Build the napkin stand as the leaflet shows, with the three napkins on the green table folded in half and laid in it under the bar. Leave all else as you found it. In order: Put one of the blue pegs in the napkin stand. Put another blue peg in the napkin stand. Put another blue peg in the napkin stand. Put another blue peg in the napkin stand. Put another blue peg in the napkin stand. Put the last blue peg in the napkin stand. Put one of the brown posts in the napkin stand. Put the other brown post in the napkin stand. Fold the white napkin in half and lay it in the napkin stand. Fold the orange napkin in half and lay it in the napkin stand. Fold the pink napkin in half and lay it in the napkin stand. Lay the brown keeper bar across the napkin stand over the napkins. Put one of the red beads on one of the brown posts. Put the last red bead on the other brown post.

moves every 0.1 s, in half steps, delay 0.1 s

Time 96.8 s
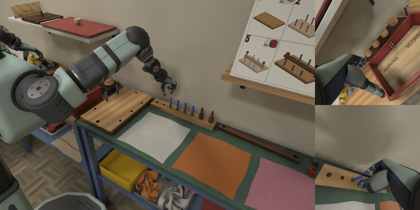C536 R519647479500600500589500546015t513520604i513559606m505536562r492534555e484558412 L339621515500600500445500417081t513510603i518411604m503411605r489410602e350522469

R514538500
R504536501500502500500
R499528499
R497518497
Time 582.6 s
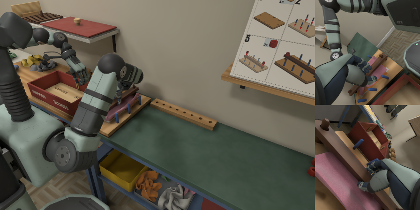C536 R449659476499600499415499553032t514520604i518565605m504565604r490565601e465576406 L412625469500600500416500555020t513478605i517444605m504445605r490444602e323581470

R499476496t500493500i500507500m500506500r500506500
R500464497t499489500i500506500r500505501
R501454499t499492500i500502500m500503501
R503454497t499496500i500499500m500500501r500500501
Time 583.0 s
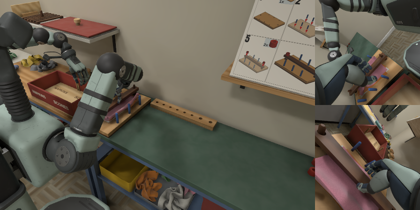C536 R449653476499600500415499553046t513512605i518571605m504571605r490571602e465574403 L412625469500600500416500555020t513478605i517444605m504445605r490444602e323581469

R503458497i500497500r500498500
R500466497503500500500m500498500
R500476497m500498500
R500486497
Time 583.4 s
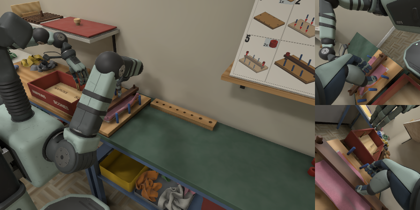C536 R449645476499600501415499553046t513510605i518568605m504570605r490569602e465572400 L412625469500600500416500555020t513478605i517444605m504445605r490444602e323581470

hold
hold
hold
hold
R506500494500504500500
